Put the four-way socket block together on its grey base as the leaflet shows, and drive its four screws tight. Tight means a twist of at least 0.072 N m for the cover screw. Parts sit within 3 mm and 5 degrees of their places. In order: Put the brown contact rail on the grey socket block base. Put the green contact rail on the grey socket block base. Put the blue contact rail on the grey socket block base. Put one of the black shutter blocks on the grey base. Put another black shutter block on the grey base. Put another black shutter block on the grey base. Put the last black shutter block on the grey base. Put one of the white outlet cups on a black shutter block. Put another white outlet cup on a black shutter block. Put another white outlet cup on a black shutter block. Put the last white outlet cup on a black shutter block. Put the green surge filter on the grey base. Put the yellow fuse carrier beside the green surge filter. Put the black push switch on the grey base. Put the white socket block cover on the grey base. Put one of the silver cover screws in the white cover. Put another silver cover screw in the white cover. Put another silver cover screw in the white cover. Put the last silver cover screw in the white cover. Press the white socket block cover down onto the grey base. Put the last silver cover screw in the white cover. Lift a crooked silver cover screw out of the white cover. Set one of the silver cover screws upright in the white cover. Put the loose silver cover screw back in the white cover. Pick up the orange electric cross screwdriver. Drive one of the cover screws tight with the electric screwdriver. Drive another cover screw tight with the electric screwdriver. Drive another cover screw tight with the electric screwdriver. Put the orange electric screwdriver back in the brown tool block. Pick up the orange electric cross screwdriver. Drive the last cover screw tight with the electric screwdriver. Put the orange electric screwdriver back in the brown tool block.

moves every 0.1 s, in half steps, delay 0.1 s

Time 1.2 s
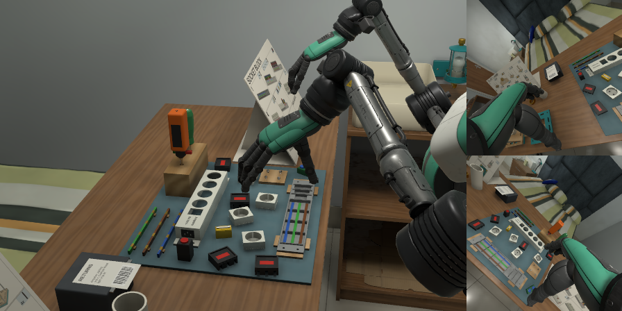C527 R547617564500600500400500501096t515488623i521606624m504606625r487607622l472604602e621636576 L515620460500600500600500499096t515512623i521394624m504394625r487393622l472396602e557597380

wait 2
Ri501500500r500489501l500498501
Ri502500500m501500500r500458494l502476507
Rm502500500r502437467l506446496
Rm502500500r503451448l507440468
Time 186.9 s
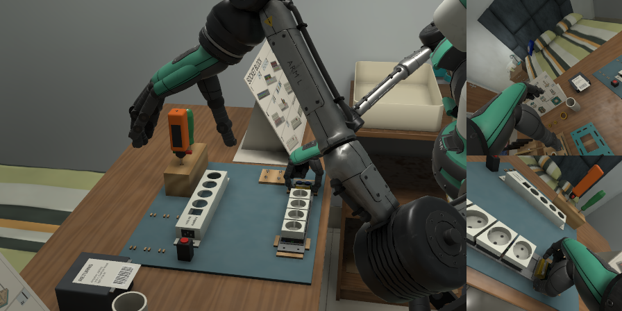C527 R541686565501600501403501525030t515516624i515578625m506543572r490540563l478539557e631599595 L480580421500600500598500479096t515512623i521394624m504394625r487393622l472396602e541590368

R473444473t500507500i500494500m499500500l501500501
R448446452t500502500i500498500m500500501r500500501l500500501
R424452433500500500500t500505500i500495500m500500501
R407464422t500499500i500501500e378518494
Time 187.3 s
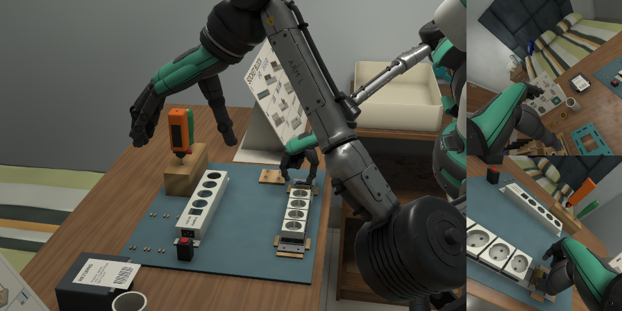C527 R535676561500600501403500525024t515520624i515575625m506543574r490540566l479539559e628599595 L480579421500600500598500479096t515512623i521394624m504394625r487393622l472396602e541590368

R402472415i500501500e368512485
R402480415500502500500i500501500e364508470
R403486414
R402486413
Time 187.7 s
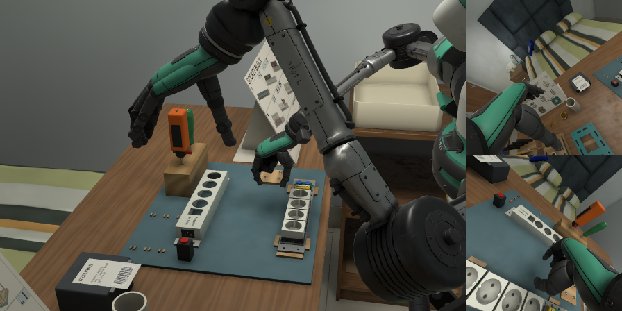C527 R516670545501600500403501526025t515519624i515575625m506543575r490540566l478539560e603602593 L480580421500600500598500479096t515512623i521394624m504394625r487393622l472396602e541590368

R405488413500500503500
R403488414
R403492414e401506421
R400496414e406504412
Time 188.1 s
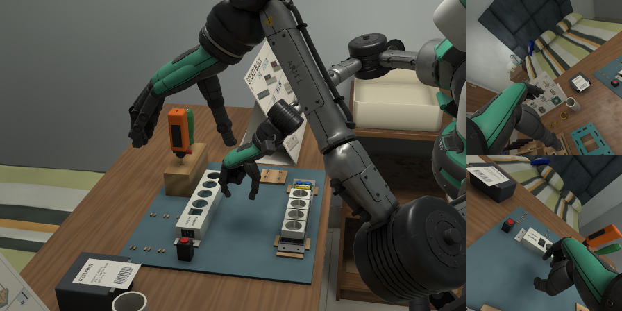C527 R496668528501600500404501526025t515519624i515575625m506543575r490540566l478539560e579605581 L480580421500600500598500479096t515512623i521394624m504394625r487393622l472396602e541590368

R402502415500502503500e415506404
R408510420e428512401
R417518428
R438528447
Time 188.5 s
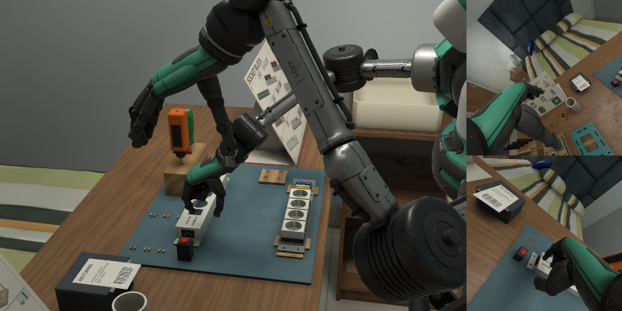C527 R476668511501600500404501527025t515519624i515575625m506543575r490540566l478539560e561606562 L480580420500600500598500479096t515512623i521394624m504394625r487393622l472396602e541590368

R462536469
R483530488
R494516499
hold
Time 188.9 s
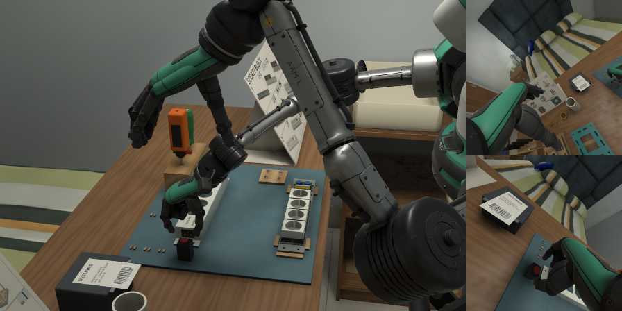C527 R467674503500600500404500527025t515519624i515575625m506543575r490540566l478539560e555609550 L480580420500600500598500479096t515512623i521394624m504394625r487393622l472396602e541590368

hold
hold
hold
hold
R500512500
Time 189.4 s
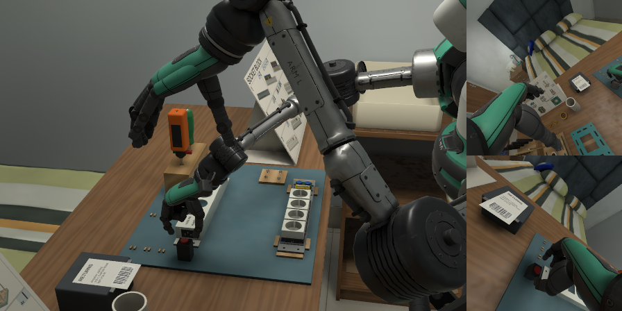C527 R466675503500600500404500527025t515519624i515575625m506543575r490540566l478539560e556610550 L480580420500600500598500479096t515512623i521394624m504394625r487393622l472396602e541590368

R502524499
R502536499499498498500
R500538497
R502536499
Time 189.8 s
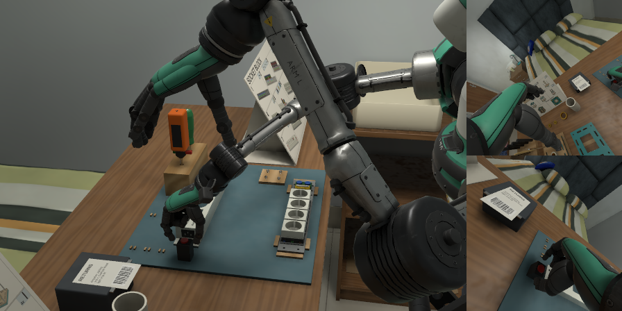C527 R466680503500600500404500526025t515519624i515575625m506543575r490540566l478539560e556612549 L480580420500600500598500479096t515512623i521394624m504394625r487393622l472396602e541590368

R502528499
R500518500
hold
hold
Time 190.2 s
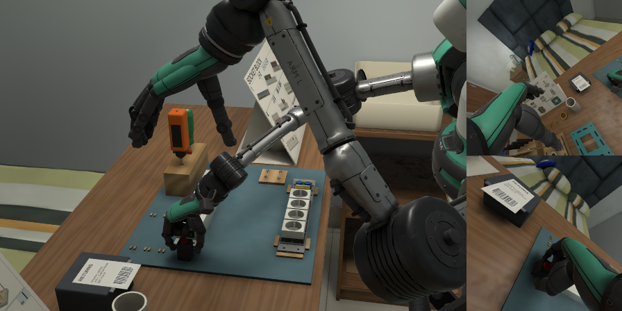C527 R466685503500600500404500526025t515519624i515575625m506543575r490540566l478539560e556615547 L480580420500600500598500479096t515512623i521394624m504394625r487393622l472396602e541590368

Rt500502500i500497500
Rt500505500i500495500
hold
Rt500504500i500495500
Rt500503500i500495500
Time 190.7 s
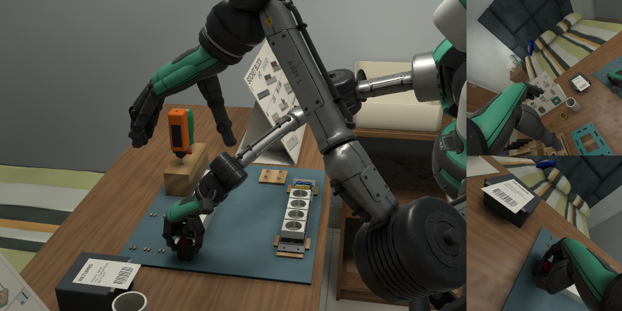C527 R466685503500600500404500526019t515523624i515571625m506543575r490540566l478539560e556615547 L480580420500600500598500479096t515512623i521394624m504394625r487393622l472396602e541590368

Rt500503500i500495500
Rt500503500i500495500
Ri500496499
Rt500510498i501489497m500500497r500500498l501500498
Rt501517495i502483494r500500497
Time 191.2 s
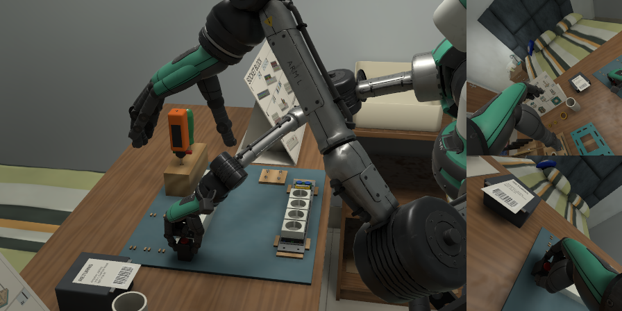C527 R466685503500600500404500526015t515525624i515567626m506543575r490540566l478539560e556615547 L480580420500600500598500479096t515512623i521394624m504394625r487393622l472396602e541590368

Rt502520494i503482494m500500497r500500497l501500497
Rt502521494i503481494m500500497r500500497
Rt502520494m500500497r500500497l501501497
Rm500500497r500500497
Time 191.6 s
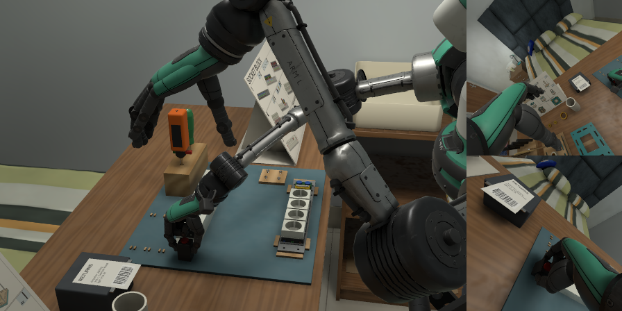C527 R466685503500600500404500526013t515526624i515565625m506544571r490540563l479539557e556615547 L480580420500600500598500479096t515512623i521394624m504394625r487393622l472396602e541590368

Rm500500497r500500497l500500498
Rm500500497r500501497l500500498
R505492503
R510480510m500500497r500501498l500501498e502482519
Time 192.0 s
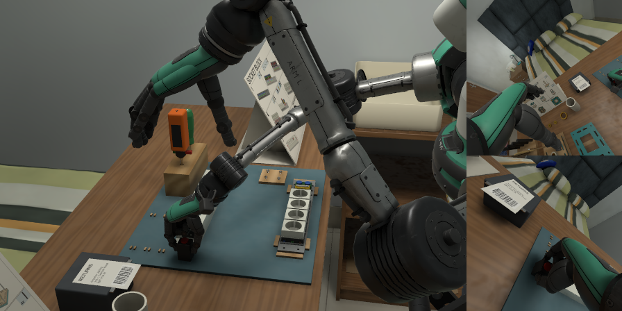C527 R466685503500600500404500526013t515527624i515566625m506544567r490540559l479540554e556615547 L480580420500600500598500479096t515512623i521394624m504394625r487393622l472396602e541590368

R528468524
R553466542
R577470561m500501499r500501499l500501499
R591472575500498500500
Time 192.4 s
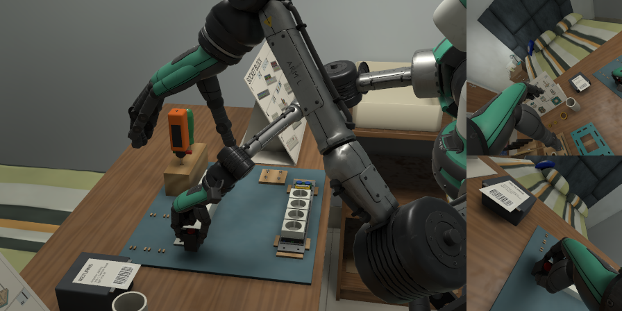C527 R472680507500600500404500526013t515527624i515566625m506544564r490541557l478541552e559611556 L480580420500600500598500478096t515512623i521394624m504394625r487393622l472396602e542590367

R599476582e575476604
R604478585500498497500r499501499
R606480584500498497500
R604482582
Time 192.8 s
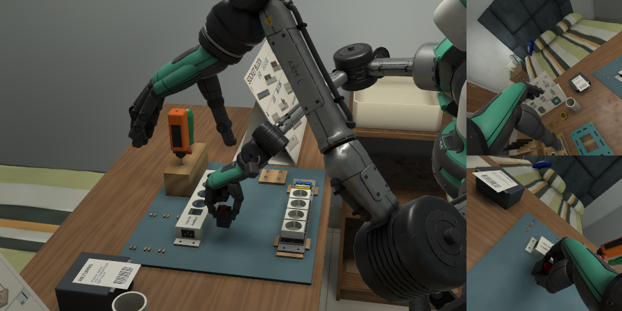C527 R491675522499600500403499525013t515527624i515566625m506545563r490542556l478541551e574607576 L480579421500600500598500478096t515512623i521394624m504394625r487393622l472396602e542590367

R603484584500498497500
R604484585500496497500
R604486585
R606488584
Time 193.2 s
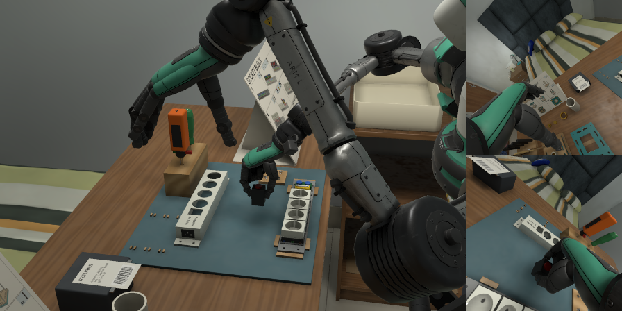C527 R512671538499600500403500524013t515527624i515566625m506545563r490542556l478542551e597604591 L480580420500600500598500478096t515512623i521394624m504394625r487393622l472396602e542590367

R600492581502498499500
R591498573
R571508558
R547518539
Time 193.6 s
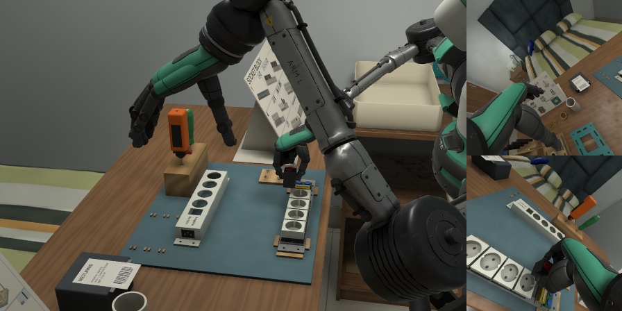C527 R532669554499600500403499523013t515527624i515566625m506545563r490542556l478542551e624599595 L480579421500600500598500478096t515512623i521394624m504394625r487393622l472396602e542590367

R524520519
R509512508
hold
hold
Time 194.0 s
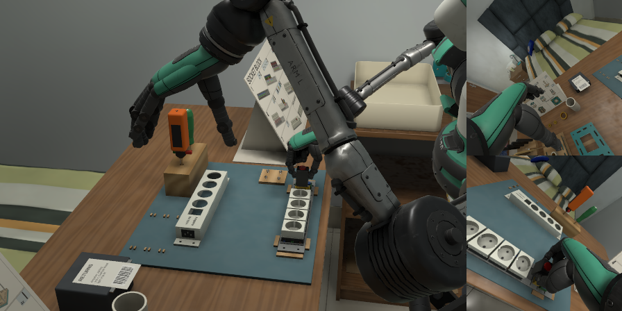C527 R539672559500600500403500522013t515527624i515566625m506545563r490542556l478542551e633597595 L480580420500600500598500479096t515512623i521394624m504394625r487393622l472396602e542590367

hold
R499504498
R499510498499500498500
R499520498
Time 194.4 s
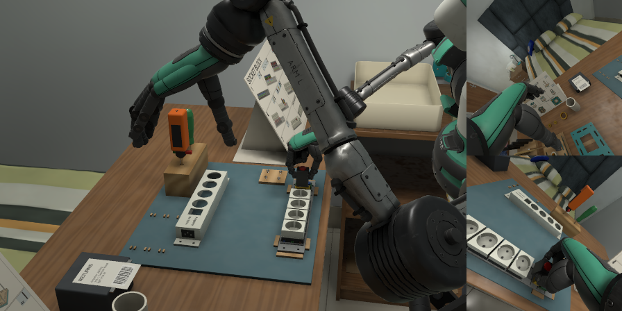C527 R539673559500600500403500523013t515527624i515566625m506545563r490542556l478542551e633597595 L480579420500600500598500478096t515512623i521394624m504394625r487393622l472396602e542590367

R499528498
R497532500
R497532500
R498526501
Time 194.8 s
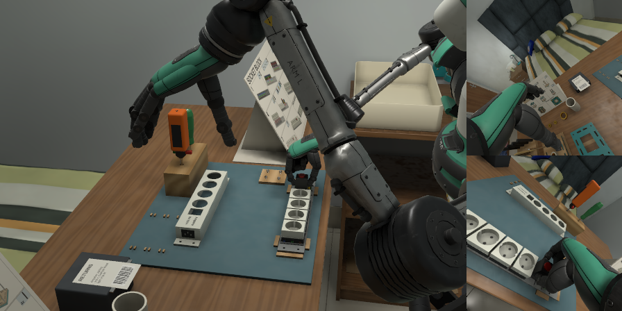C527 R539679559501600500403501522013t515527624i515566625m506545563r490542556l478542551e630598595 L480580421500600500598500479096t515512623i521394624m504394625r487393622l472396602e542590367

R497518500
R498512501t501519495r500501500
R502506499
R507504499
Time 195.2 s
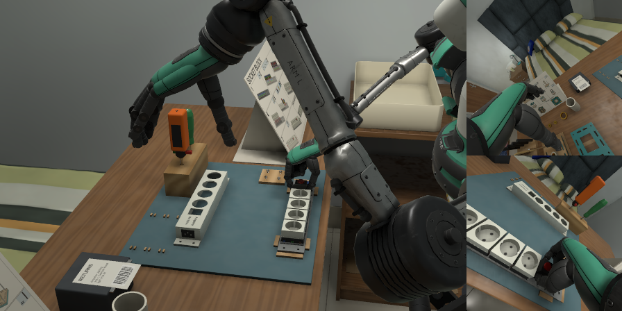C527 R538683559501600500403501522014t515526624i515566625m506545563r490543556l478542551e628600595 L480580421500600500598500479096t515512623i521394624m504394625r487393622l472396602e542590367

R507502499
R504502499
R502504499
R500506500
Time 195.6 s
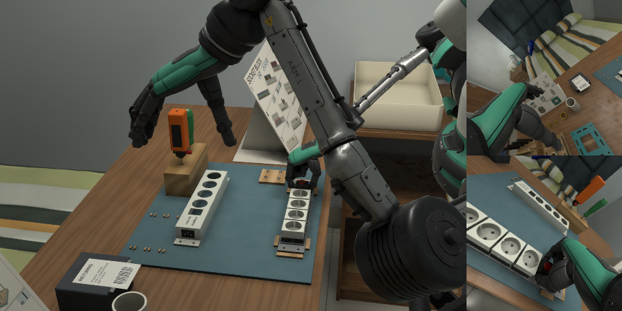C527 R539683559500600500403500522013t515527624i515566625m506545563r490543556l478542551e629600595 L480580420500600500598500479096t515512623i521394624m504394625r487393622l472396602e542590367

R500506500
hold
R500500500
hold
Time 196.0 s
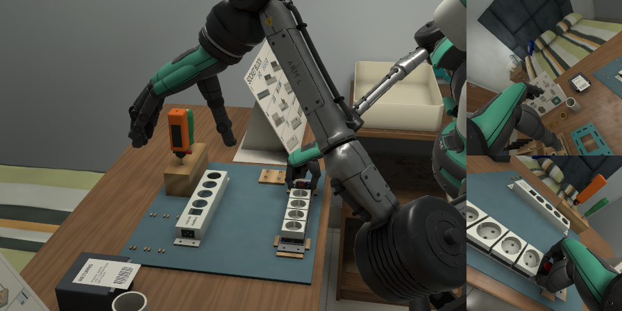C527 R539684559501600500403501523013t515527624i515566625m506545563r490543556l478542551e628600595 L480580420500600500598500479096t515512623i521394624m504394625r487393622l472396602e542590367

hold
Rt501510498i502490498
Rt500501500i500500501
Rt500499500i500501500
Rt500499500i500501500
Rt500498500i500501499
Rt500497500i500502500
Rt500493500i500507500m500499504r500498503l500499503
Rt500495500i500506500m500500506r500499503
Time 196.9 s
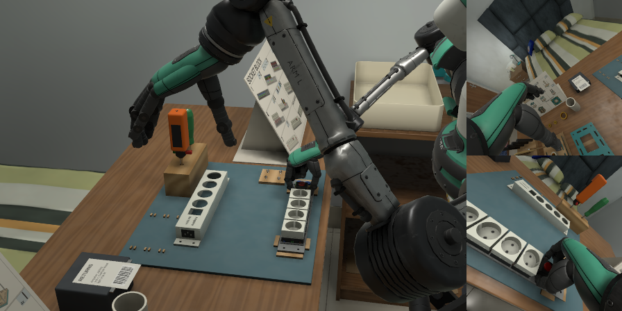C527 R539684559501600500403501523018t515524624i515569625m506545563r490543556l478542551e628600595 L480580420500600500598500479096t515512623i521394624m504394625r487393622l472396602e542590367

Rm500500506r500498506l501498506
Rm500500506r500500504
Rm500499505r500500504l500500503
Rr500500502l500500502
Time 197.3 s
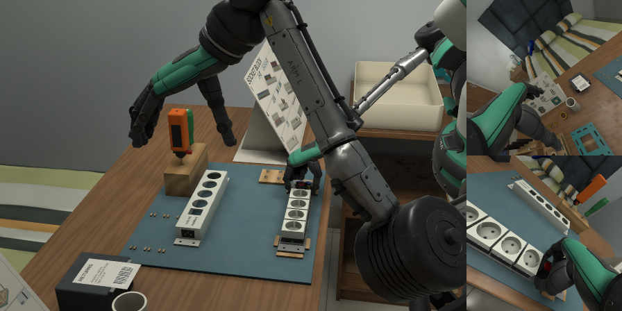C527 R539684559501600500403501522025t514519624i515575626m506544571r490541562l479539557e628600595 L480580420500600500598500479096t515512623i521394624m504394625r487393622l472396602e542590367

R500490500r500500502
R500476500
R500464500r500499501l501500501
R500460500r500499501
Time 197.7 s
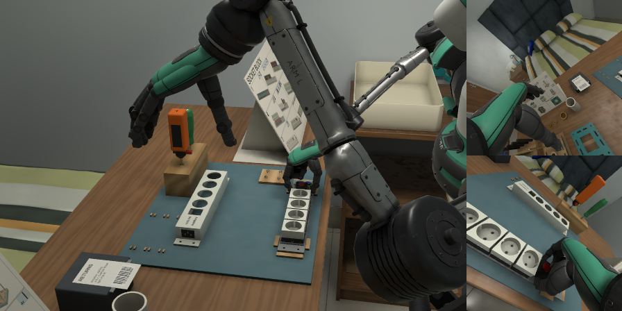C527 R539682559501600500403501522025t514519624i515575626m506543574r490541565l478539559e629599595 L480580421500600500598500479096t515512623i521394624m504394625r487393622l472396602e542590367

R500468500m500500501
Rr500500501
R500494500
hold
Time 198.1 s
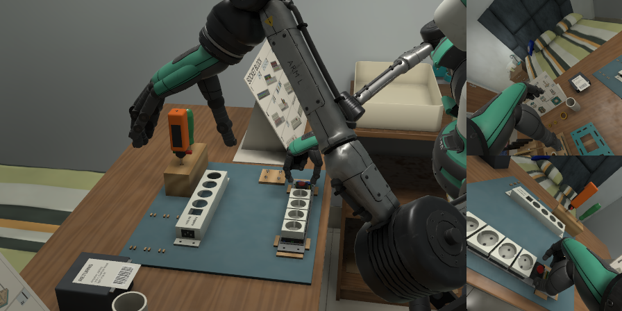C527 R539676559501600500403501523025t514519624i515575626m506543574r490540566l479539559e631598595 L480580420500600500598500479096t515512623i521394624m504394625r487393622l472396602e542590367

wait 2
Rt500497501i501505501m500500504
Rt500487501i502514501m499505522
Rt500477500i504521500m498529543
Rt501475498i506523498m498552542
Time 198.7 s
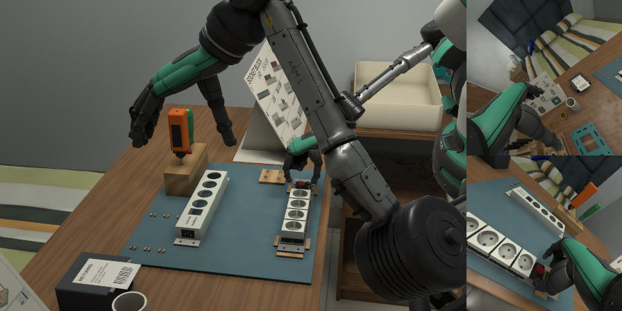C527 R539676559501600500403501523033t514514625i516582627m507543583r490540566l479539559e631598595 L480580420500600500598500479096t515512623i521394624m504394625r487393622l472396602e542590367

Rt501482497i506515498m499555524
Ri505508498m503532506
Ri502503499m502515500
Rt500499500
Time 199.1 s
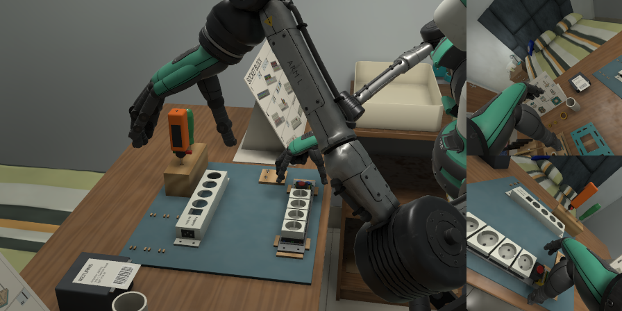C527 R539676559501600500403501522096t515489623i523604625m505601625r490540566l479539559e631598595 L480580420500600500598500479096t515512623i521394624m504394625r487393622l472396602e542590367

hold
hold
hold
hold
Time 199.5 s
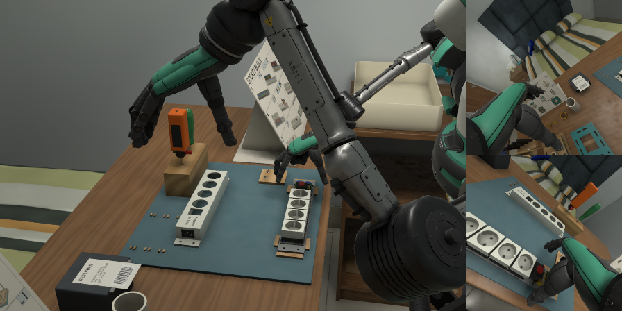C527 R539676559501600500403501522096t515488623i523606624m506606625r490540566l479539559e631598595 L480580420500600500598500479096t515512623i521394624m504394625r487393622l472396602e542590367

R500484500t500505501i500490501m500494500
R494472499t500511501i500485501m500488500
R472474497t500513501i500491501m500487500
R442490493t500506500i500495500m500495500
R407500488t500504500m500496500e409516503
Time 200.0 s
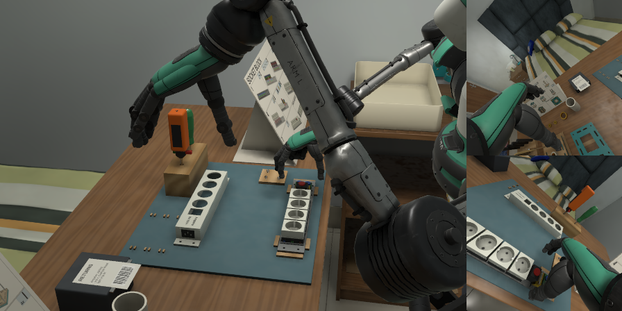C527 R537672559500600500403501523080t515498624i523593625m506595625r490540566l479539559e630598595 L480579420500600500598500478096t515512623i521394624m504394625r487393622l472396602e542590367

R383506487t500506500i500496500m500497500r500500499e383514493
R369506486501502502500t500502500i500499500m500498500r500499500
R367510483m500499500
R365510482i500501500
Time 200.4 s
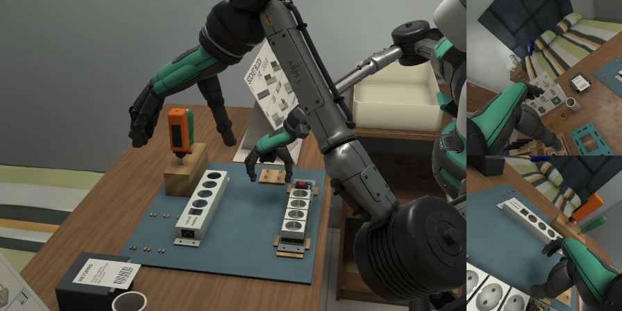C527 R515673557501600500403501523071t515504624i523590625m506591625r490540566l479539559e609601594 L480580421500600500598500479096t515512623i521394624m504394625r487393622l472396602e542590367

R367510483e385514452
R376510485r500501500e396512446
R390510487e414512446
R417512491e436512454
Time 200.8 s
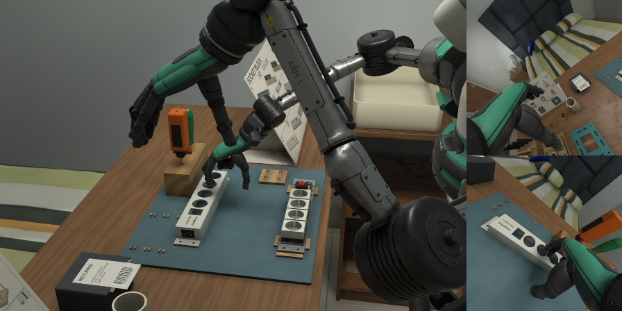C527 R489675554501600500403501523073t515503624i523590625m506591625r490540566l479539559e586604585 L480580420500600500598500479096t515512623i521394624m504394625r487393622l472396602e541590368

R445512493
R473508499
hold
hold
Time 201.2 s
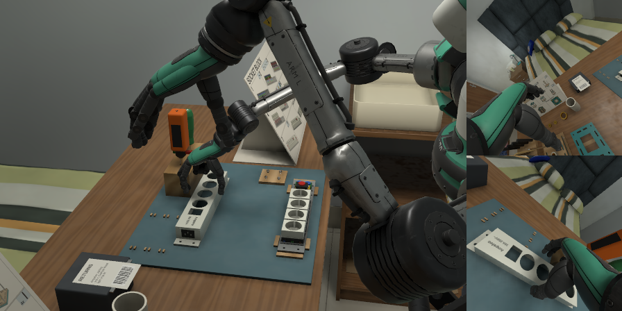C527 R476677553501600500403501523073t515503624i523590625m506591625r490540566l479539559e576606578 L480580420500600500598500479096t515512623i521394624m504394625r487393622l472396602e541590368

hold
hold
R500514500
R500526500
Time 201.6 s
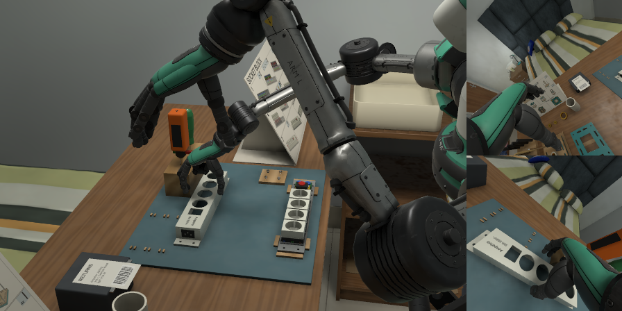C527 R476677553500600500403500523073t515503624i523590625m506591625r490540566l479539559e576606578 L480579420500600500598500479096t515512623i521394624m504394625r487393622l472396602e541590368

R500534500
R498530501
R500520500
hold
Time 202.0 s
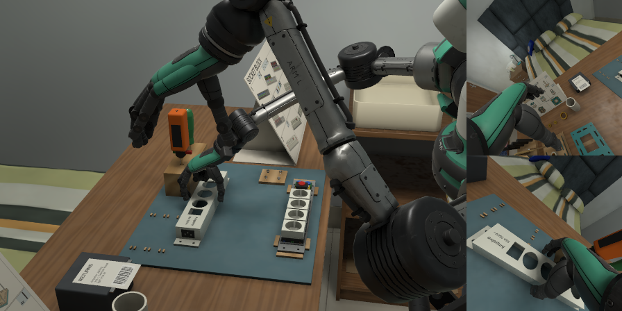C527 R476683553500600500403500523073t515503624i523590625m506591625r490540566l479539559e575608577 L480580421500600500598500479096t515512623i521394624m504394625r487393622l472396602e541590368

hold
Rt500503500i500497500m500497500
Rt500505500i500495500m500495500
Rt500505500m500495500
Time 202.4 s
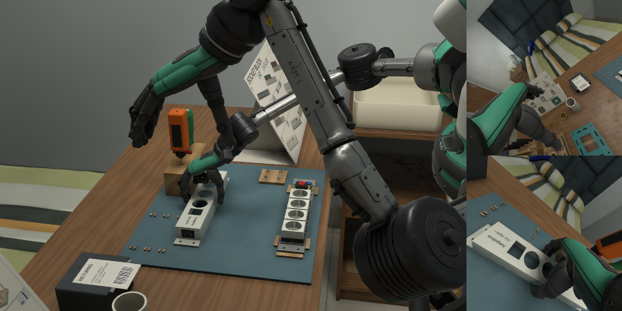C527 R476684553500600500403500523069t515504624i523589625m506589625r490540566l479539559e575609577 L480580420500600500598500479096t515512623i521394624m504394625r487393622l472396602e541590368

Rt500505500i500495500m500495500
Rt499505500i500495500m500495500
Rt499505500i500495500m500495500
Rt499500500i501500500m500495500
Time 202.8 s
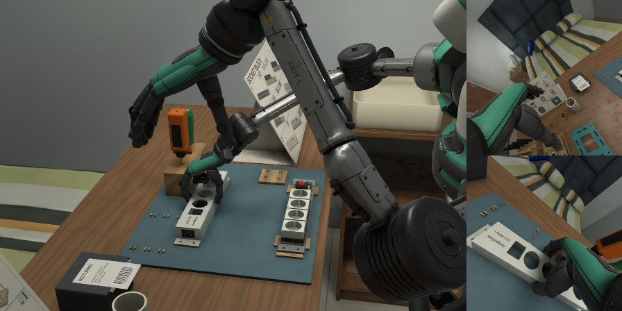C527 R476684553500600500403500523058t515510624i523583625m506583625r490540566l479539559e575609577 L480580420500600500598500479096t515512623i521394624m504394625r487393622l472396602e541590368

Rt501512499i500495500m500495499r500500499l500500499
Rt502527496i499488499m500490498r500500497l500500497
Rt503538491i498482497m500484496
Rt503536492r500500497l501500497
Rt503537491i499480497m500481495r500500497
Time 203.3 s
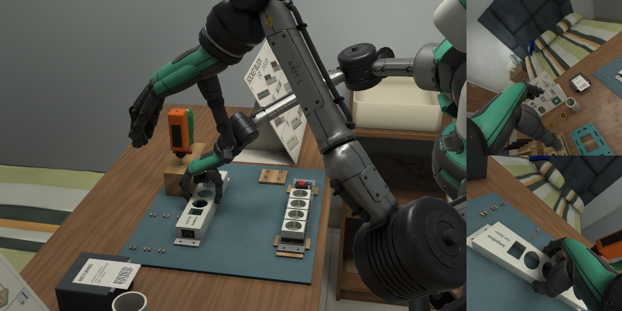C527 R476684553500600500403500523054t515513624i523582625m506582625r490540563l479539557e575609577 L480580420500600500598500479096t515512623i521394624m504394625r487393622l472396602e541590368

Rl501501498
Rr500500497l500500498
hold
Rr500501497l500500498
R504492499
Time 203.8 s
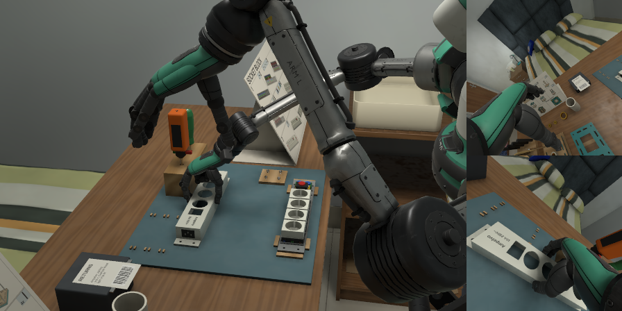C527 R476684553500600500403500523054t515512624i524581625m506581625r490540559l479539554e575609577 L480580421500600500598500479096t515512623i521394624m504394625r487393622l472396602e541590368

R512478498
R530464496i498481497r500501498l500501499
R558456491
R584456488e559474547
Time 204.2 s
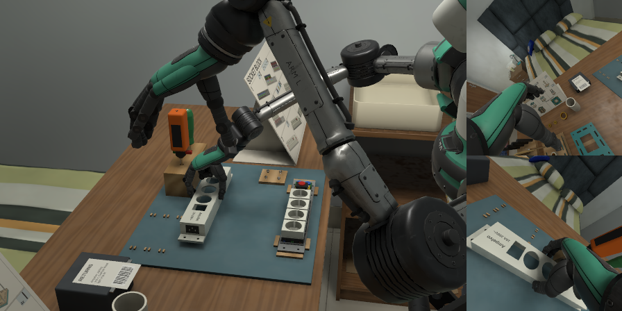C527 R480680552500600500403500523054t515512625i524581625m507581625r490542557l479540552e577607579 L480580420500600500598500479096t515512623i521394624m504394625r487393622l472396602e541590368

R602460486500500500500r499501499l500501499e571474548
R601468484500498500500e571480542
R585476487500492500500e564486533
R565484491499482498500
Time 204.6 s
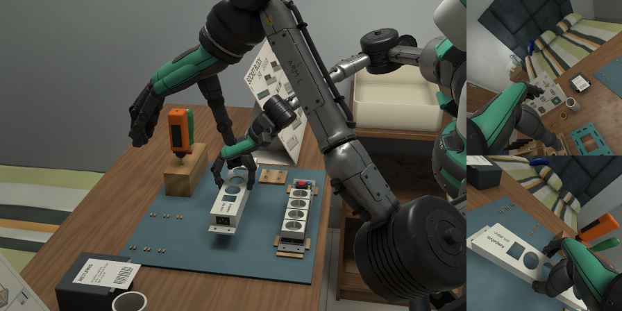C527 R498672549499600500403499522054t515512625i524581625m507581625r490542556l478542551e590603588 L480579421500600500598500478096t515512623i521394624m504394625r487393622l472396602e542590368

R549488493499470498500
R540490492500458500500
R535490495501452502500
R530490496500448500500
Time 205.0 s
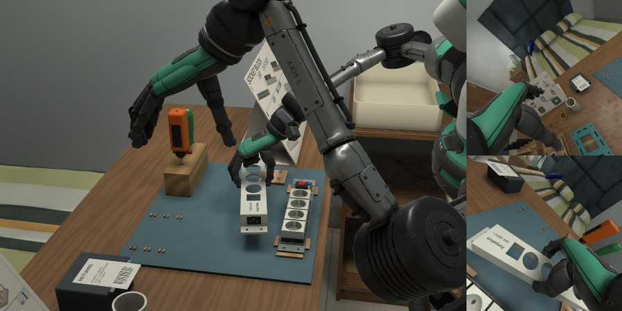C527 R508670547498600500400498500054t515512625i524581625m507581625r490542556l478542551e601601592 L480580420500600500598500479096t515512623i521394624m504394625r487393622l472396602e541590367

R529494497500448500500
R526496497498448501500
R523496497498448501500
R522494498498448501500
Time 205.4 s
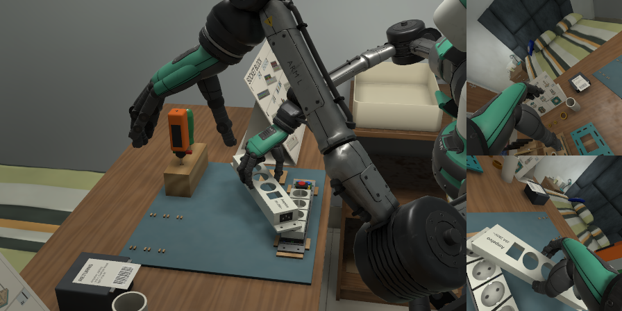C527 R514669546497600499406497465054t515512625i524581625m507581625r490542556l478542551e608599594 L480580420500600500598500478096t515512623i521394624m504394625r487393622l472396602e541590368

R522494498498446501500
R519494498498446501500
R517494496498446501500
R517496496498446501500e487498497
